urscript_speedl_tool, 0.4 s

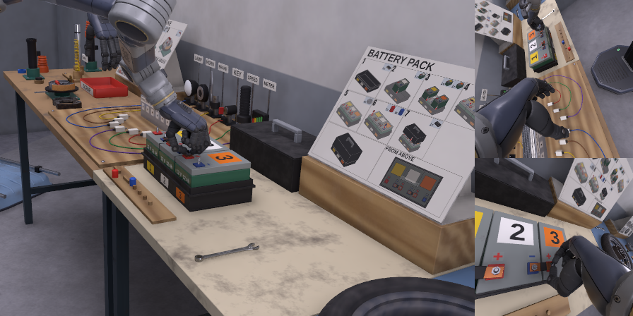R -89 429 1248, 0 100 0, 100 0 -6, 0, tips 17 35 106, 19 55 108, 6 45 62, -10 42 56, -22 42 51. L -394 283 1645, -19 97 18, -69 -26 67, 85, tips 15 3 124, 21 -97 125, 4 -97 125, -12 -98 122, -27 -94 107. Base. Camera 534, 2 32 95, 100 -6 0

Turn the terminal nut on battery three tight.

speedl(in_tool([-0.001, -0.007, 0.000, 0.01, 0.00, 1.45]), a=5) # right
rq_move(255) # right
set_thumb([0.000, 0.000, 0.000]) # right
set_index([0.000, 0.000, 0.000]) # right
set_middle([0.000, 0.000, 0.000]) # right
set_ring([0.000, 0.000, 0.000]) # right
set_little([0.000, 0.000, 0.000]) # right
speedl(in_tool([-0.001, 0.000, 0.001, 0.00, 0.00, 0.00]), a=5) # left
rq_move(29) # left
set_thumb([0.000, 0.000, 0.000]) # left
set_index([0.000, 0.000, 0.000]) # left
set_middle([0.000, 0.000, 0.000]) # left
set_ring([0.000, 0.000, 0.000]) # left
set_little([0.000, 0.000, 0.000]) # left
set_base([0.000, 0.000, 0.000])
